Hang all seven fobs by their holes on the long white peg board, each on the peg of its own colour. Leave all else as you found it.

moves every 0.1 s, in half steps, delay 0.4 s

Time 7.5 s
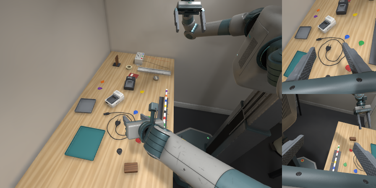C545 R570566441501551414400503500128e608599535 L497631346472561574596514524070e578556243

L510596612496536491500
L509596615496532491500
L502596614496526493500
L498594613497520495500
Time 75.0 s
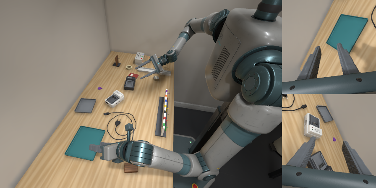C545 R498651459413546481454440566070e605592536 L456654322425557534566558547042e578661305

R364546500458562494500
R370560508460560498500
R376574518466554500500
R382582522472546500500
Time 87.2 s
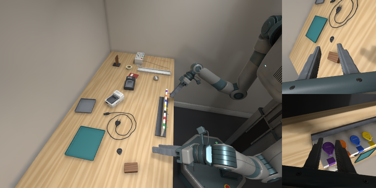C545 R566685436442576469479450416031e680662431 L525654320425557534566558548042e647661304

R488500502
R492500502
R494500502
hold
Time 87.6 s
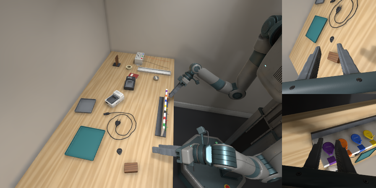C545 R564686437442576469479450416031e678662431 L525654320425557534566558548042e647661304

hold
hold
R502498500500500500511
hold
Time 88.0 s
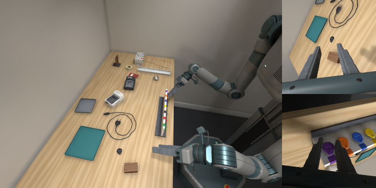C545 R562686437443576469479450416031e677662432 L525654320425557534566558548042e647661304

hold
hold
hold
hold
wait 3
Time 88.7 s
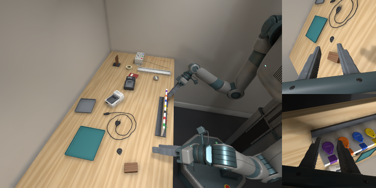C545 R562686437443576469479450416042e676662432 L525654320425557534566558548042e647661304

R522484502 L482510506502500498528
R544470504502496502500 L460524512508500496500
R562450510516482510500 L432542520520502490500
R564438514532464518500 L412552524532502482500
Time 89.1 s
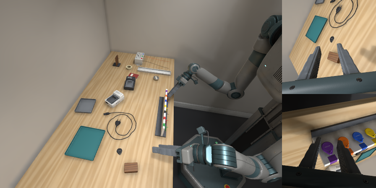C545 R562686437443576469479450416042e676662432 L525654320425557534566558548042e647661304

R550436518546444528500e556492592 L400558526540504474500
R532444518556432532500 L398558526542504468500
R516454520562428536500 L402556524540502466500
R506458518566426536500 L408552524536502466500
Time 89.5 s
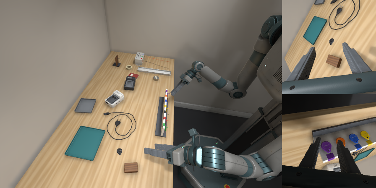C545 R569680438442575470486454412042e681662434 L517659323428557539569552551070e642660305

R502458518566426536500 L416550522530502468500
R498458518568428536500 L420548520524502470500
R494458520568428536500e502454622 L432542518516500478500
R490458522570430534500 L444532514510500488500
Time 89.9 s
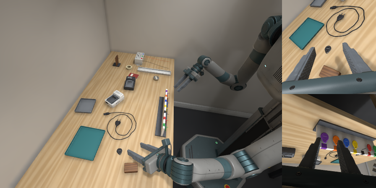C545 R574672441439574472524483404042e690660452 L501669327438558553576527559070e622655306

R486458524570430534500 L468520508
R482460524572432532500 L486508502500498498500
R480464526574432532500 L498500500
R478466526574432530500e470428604
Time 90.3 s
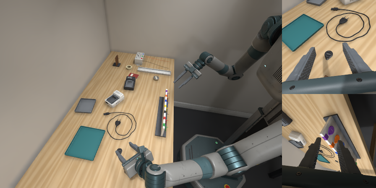C545 R573664445435571474565535432042e693653475 L484678331450558565580502560070e602646306

R476470528576432530500e468426596
R474472526576434528500e464426586
R472478526578436528500e464426580
R472480524578436526500e464428570
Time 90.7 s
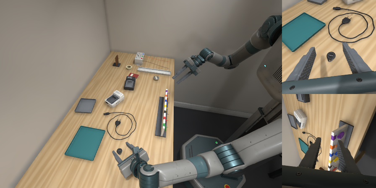C545 R569657450431569478572568487042e689642496 L481680332451558565580500560070e598643306

R474486524580436526500e464432562
R474488522580436524500e464436554
R476492522582438524500
R476492522582438522500
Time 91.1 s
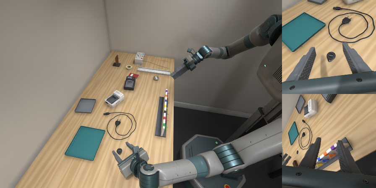C545 R564653455427566481552571547042e683629512 L481680332451558565580500560070e598643306

R478496520584440522500
R478496522584440520500
R480498522584442520500
R482500526586442518500
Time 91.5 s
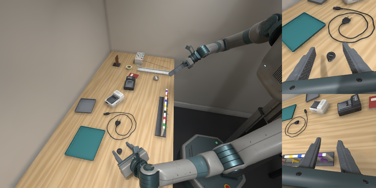C545 R559651459424563484515541590042e677617522 L481680332451558565580500560070e598643306

R482506534586444516500
R480508542584446514500
R480510548564458510500
R484510546542472508500e492460518
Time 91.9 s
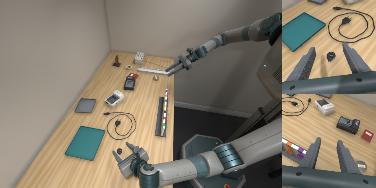C545 R555651463421560488478490597042e671608527 L481680332451558565580500560070e598643306

R492508532520486504500e496472512
hold
R502498502502500500500
hold
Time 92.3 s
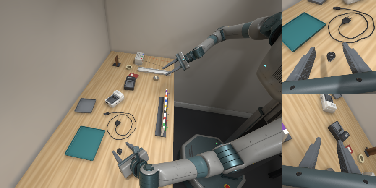C545 R551653470419558491454447571042e668600531 L481680332451558565580500560070e598643306

hold
hold
hold
hold
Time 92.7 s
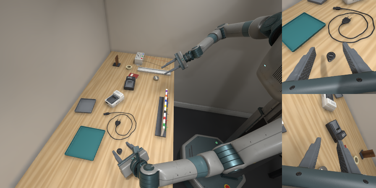C545 R550654474419557492452442566042e668596533 L481680332451558565580500560070e598643306

R502498496 L500496498
hold
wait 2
L496516508500500500473
L488536520
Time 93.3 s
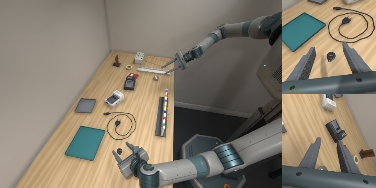C545 R550654473419557492453442567042e668597533 L481680332451558565580500560070e598643306

L484556528
L482564526
L488562518
L492554510
L498542504
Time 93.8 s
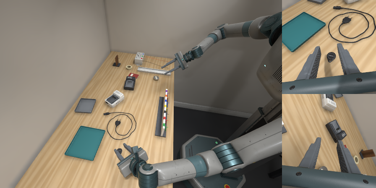C545 R550654473419557492453442567042e668597533 L480683333451558565580500560043e596642307

L500528500
L502516498500500500500
hold
hold
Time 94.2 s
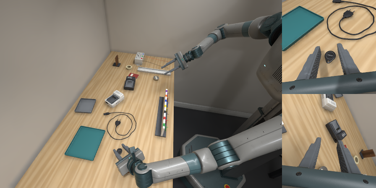C545 R550654473419557492453442567042e668597533 L477694337451558565580500560043e593640309

L502502498500500500485
hold
hold
hold
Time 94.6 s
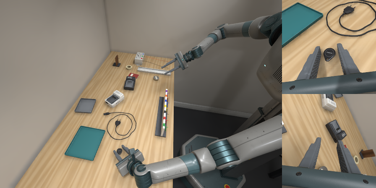C545 R550654473419557492453442567042e668597533 L477698337451558565580500560043e591639309

hold
L502502498500500500496
hold
hold
L504478500
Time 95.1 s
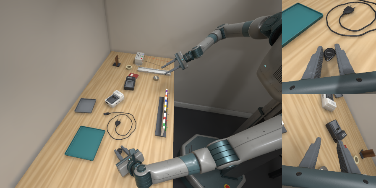C545 R550654473419557492453442567042e668597533 L477698337451557565580500560031e591639309

L506450502498500500500
L518418508496502502500
L532400516494506506500
L552400528486514516500
L568406538476522524500
L586420546464534536500
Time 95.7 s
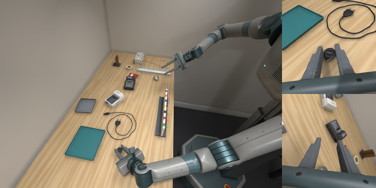C545 R550654473419558492453442567042e668597533 L477695337451558565580500560031e593640309

L600432552454544544500
L614446560446554550500
L624456564442560552500e578532458
L630468564438564550500
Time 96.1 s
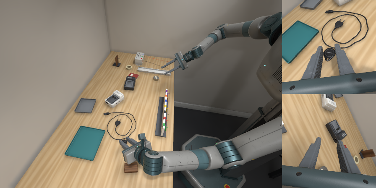C545 R550654473419557492453442567042e668597533 L486676342450561562584515552031e602646312

L632478564438566550500
L632486564438568548500
L634492564438570546500
L634498562436572544500
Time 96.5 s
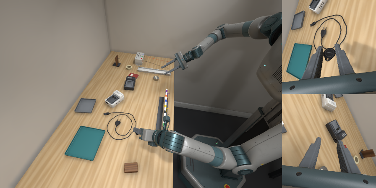C545 R550654473419557492453442567042e668597533 L506667353450566555584553513031e617654309

L632502562436574542500
L632508562438576538500
L628514562440576536500
L622532564444572530500
